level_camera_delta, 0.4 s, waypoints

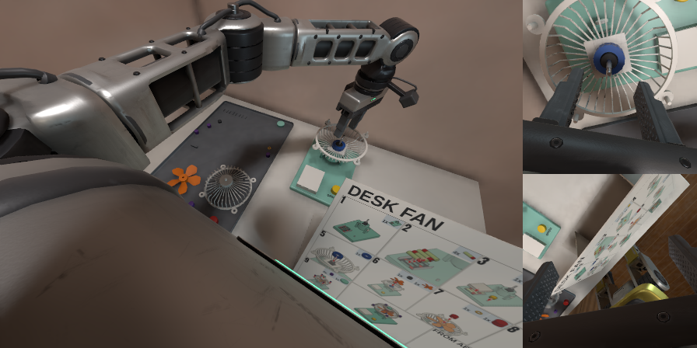R 380 56 28, 0 100 0, 38 0 -92, 110. L 242 347 379, 0 100 0, -83 0 -56, 51. Base. Head 32 57. Camera 512, 0 84 54, 100 0 0

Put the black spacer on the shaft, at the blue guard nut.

R500500500 L431495535500500500475
